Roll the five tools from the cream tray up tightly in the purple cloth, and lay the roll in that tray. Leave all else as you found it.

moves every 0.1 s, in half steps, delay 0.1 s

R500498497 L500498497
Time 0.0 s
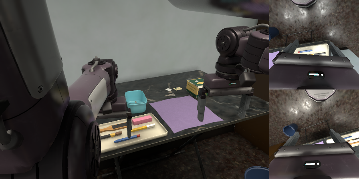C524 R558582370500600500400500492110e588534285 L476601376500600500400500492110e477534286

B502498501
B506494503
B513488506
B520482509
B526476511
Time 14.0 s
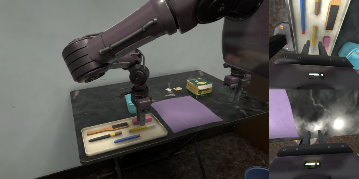C524 R615618462501600500595499532026e684529450 L502624428500600500466500594030e469534364

L500538497
L500526497
L500510497501498502500
hold
L502498499500500500500
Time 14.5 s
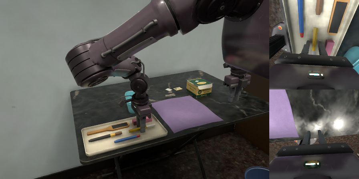C524 R615618462501600500595499531026e684529450 L502632427500600500465500594030e471537364

hold
hold
hold
hold
R502500499
hold
hold
hold
L502500499500500500479
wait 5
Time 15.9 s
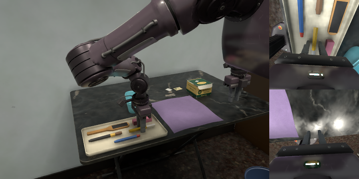C524 R615618462501600500595499531026e684529450 L502632427500600500465500594030e471537365

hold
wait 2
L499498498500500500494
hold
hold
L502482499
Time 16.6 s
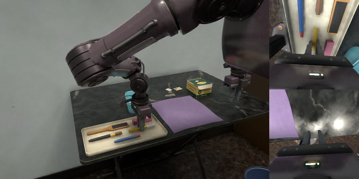C524 R615618462501600500595499531026e684529450 L502632427500600499465501594013e471537365

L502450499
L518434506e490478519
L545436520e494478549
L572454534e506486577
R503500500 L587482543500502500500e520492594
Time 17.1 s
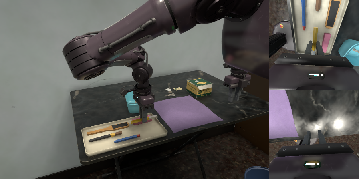C524 R615618461501600500595499531026e684529450 L506619430500600500465500594014e469533369

L595498546500502500500e531494601
L595502546e539490605
L594502545500502500500e548482606
L594502545e555474602
L594502545e565468599
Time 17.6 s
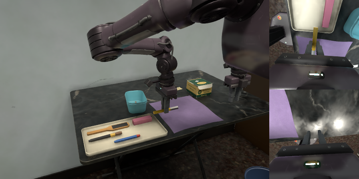C524 R615618462501600500595499531026e684529450 L532618442500600499467500594013e478530396

L595502546e576468593
L595500546502502499500e583478579
L594500545e587496563
L589508543500502500500e589508549
L581518539
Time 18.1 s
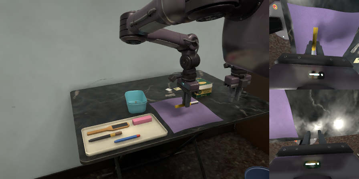C524 R615618462501600500595500532026e684529450 L558619455500600499468500595013e500523419

L562532529
L533548515
L511550504
L500540497
L497524497
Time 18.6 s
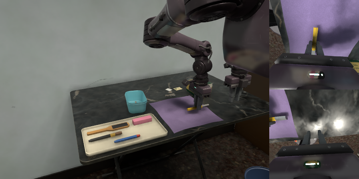C524 R615618462500600500595500531026e684529450 L573629462500600499468501595013e518529424

hold
hold
hold
hold
hold
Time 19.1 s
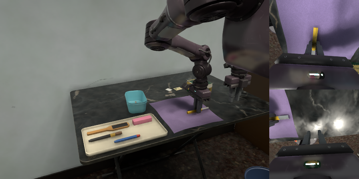C524 R615618462501600500595500531026e684529450 L573632462500600499468500595013e519531424

hold
L496498495
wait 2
L499498498
hold
L499498498500500500510
L499498498500500500507
hold
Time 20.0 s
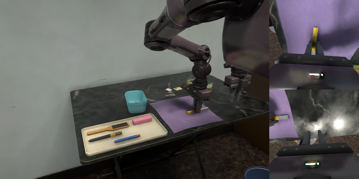C524 R615618462500600500595500532026e684529450 L572632462500600499468501595013e518531424

hold
L499494496
L499466496
L493436495
L467430485
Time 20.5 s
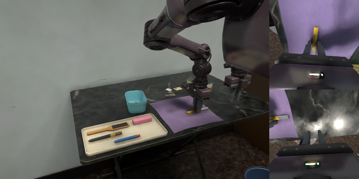C524 R615618462500600500595500531026e684529450 L572629462500600499468501595020e517529424

L440442471e430454490
L416468460e418454479
L402492453e416474463
L401504452e415486450
L401506452e419488442
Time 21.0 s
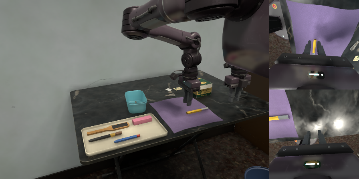C524 R615618462501600500595500532026e684529450 L555617455500600500468500595020e497520419

L400504453500498500500e424486436
L400504453e432486432
L402504453e435490424
L401506452e441492419
L400506453
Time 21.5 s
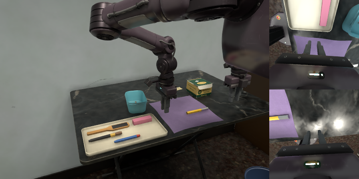C524 R615618462501600500595500532026e684529450 L527619442500600500467500595020e476516400

L400504453
L400504453500498500500
L401504454
L402504453
L402504453e483478431
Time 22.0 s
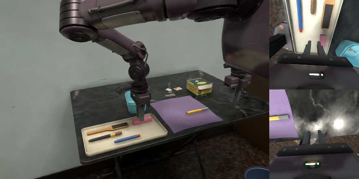C524 R615618462501600500595499531026e684529450 L498620430500600499467501594020e464512377

L401504452e489480439
L401502454e493484444
L402504453500498500500e496488451
L405504456
L416502460
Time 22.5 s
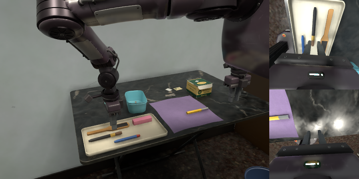C524 R615618462501600500595499532026e684529450 L470622418500600500466501594020e461507359

L431502466
L454500478
L478500489
L493498495
hold
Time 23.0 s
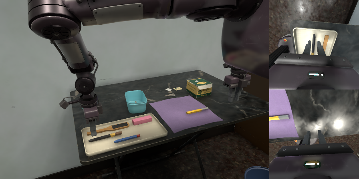C524 R615618462501600500595499532026e684529450 L454623410501600500466501594020e461506353

hold
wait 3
L503498500
L506498501
hold
hold
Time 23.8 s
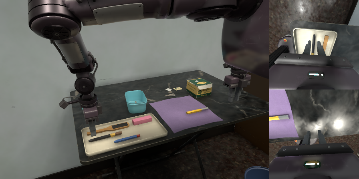C524 R615618462501600500595499532026e684529450 L454623410500600500466501594020e461506353

hold
L502498499501500502507
hold
hold
hold
L503506500
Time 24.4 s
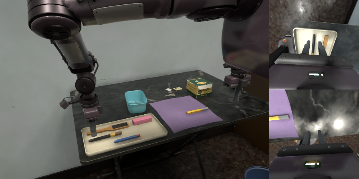C524 R615618462501600500595499531026e684529450 L454623410500600500466500594027e461506353

L503524500
L502536499
L503536500
L502528499
L502512499
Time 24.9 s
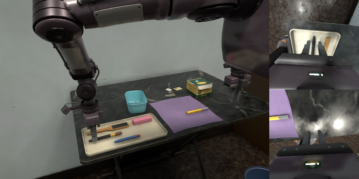C524 R615618462501600500595499531026e684529450 L454630411500600500466500594027e461509356

hold
hold
L502498499
L502498499500500500480
hold
hold
